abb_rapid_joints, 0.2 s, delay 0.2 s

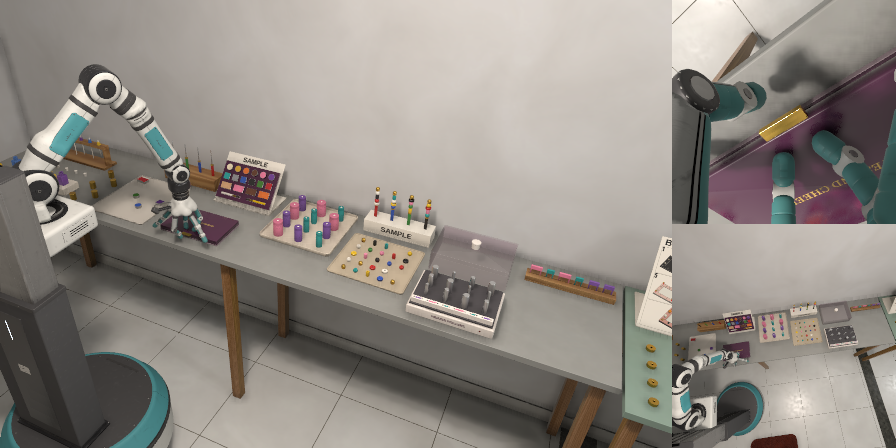R joints 28 38 118 1 23 -28, 460 -206 39, 1 0 -100, 100 0 1, 47, tips 0 -34 147, 111 -36 131, 17 25 146, -18 25 146, -113 -37 129. Torso joints 722. Base. Camera -910 -1374 1219, 77 32 -55, 40 -92 4
MoveAbsJ [27.5,37.7,118.2,0.8,23.5,-28.4], vmax, fine, tool0;
g_MoveTo 47.1;
Set_thumb [0.0,-33.6,146.7];
Set_index [111.5,-36.1,130.5];
Set_middle [17.4,24.9,146.1];
Set_ring [-18.3,24.6,146.1];
Set_little [-112.6,-36.7,128.9];
Set_torso [721.8];
Set_base [0.0,0.0,0.0];

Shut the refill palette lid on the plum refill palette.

MoveAbsJ [27.3,32.3,119.1,-0.1,28.5,-27.4], vmax, fine, tool0;
g_MoveTo 89.5;
Set_thumb [0.0,-51.4,146.8];
Set_index [113.5,-36.9,128.4];
Set_middle [31.2,44.0,147.0];
Set_ring [-31.4,43.6,147.1];
Set_little [-112.6,-36.8,128.9];
Set_base [0.1,0.0,0.0];
